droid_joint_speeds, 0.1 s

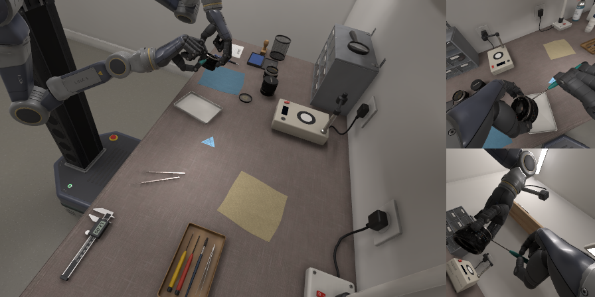R joints -31 -2 1 117 -24 -10 3, 495 12 226, 92 21 -33, 22 41 88, 0, tips 17 36 107, 19 54 107, 7 46 63, -10 43 56, -22 42 51. L joints 38 62 -55 105 59 -99 56, 475 108 187, -23 -35 -91, -97 1 24, 55, tips 15 -14 125, 24 -83 125, 6 -84 125, -10 -43 55, -22 -42 51. Torso joints 536. Camera 685 -605 596, -8 65 -75, 94 30 16

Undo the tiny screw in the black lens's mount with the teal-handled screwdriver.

[-0.07, -0.08, 0.32, -0.35, -1.07, 1.10, 1.02, 0.99, 0.000, 0.000, 0.000, 0.000, 0.000, 0.000, 0.000, 0.000, 0.000, 0.000, 0.000, 0.000, 0.000, 0.000, 0.000, 0.00, 0.00, 0.00, 0.00, 0.00, 0.00, 0.00, 0.59, 0.000, 0.000, 0.000, 0.000, 0.000, 0.000, 0.000, 0.000, 0.000, 0.000, 0.000, 0.000, 0.000, 0.000, 0.000, 0.000]
